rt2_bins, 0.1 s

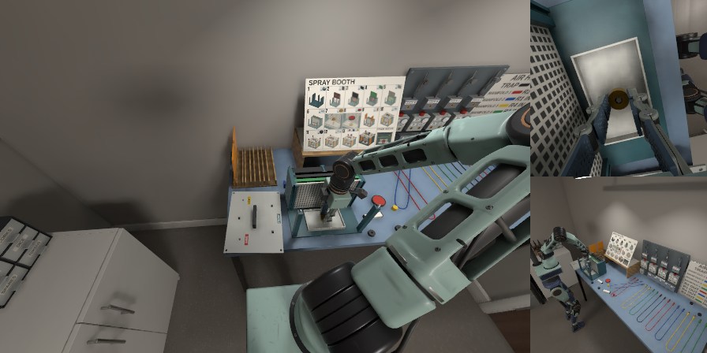R 368 -141 51, 0 0 -100, -100 1 0, 28. Base. Head -5 49. Camera -2 129 728, 66 -5 -75, -8 -100 0

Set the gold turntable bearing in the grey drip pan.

0 128 128 127 128 128 128 255 128 128 128 128 128
